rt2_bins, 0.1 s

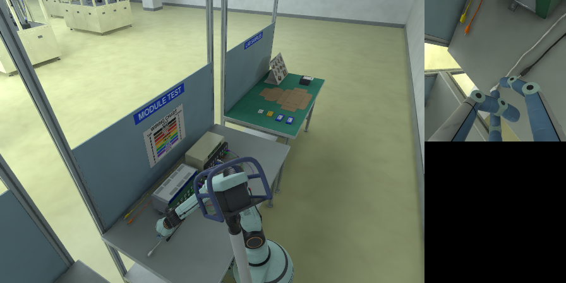R 423 207 119, 53 4 -85, -84 -8 -53, 26, tips 0 28 102, 15 8 146, -15 9 147. Base. Camera -235 744 1350, 40 -69 -61, -87 -49 -1

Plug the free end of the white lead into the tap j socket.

0 129 130 125 127 124 142 209 128 128 128 128 128 128 128 128 128 128 128 128
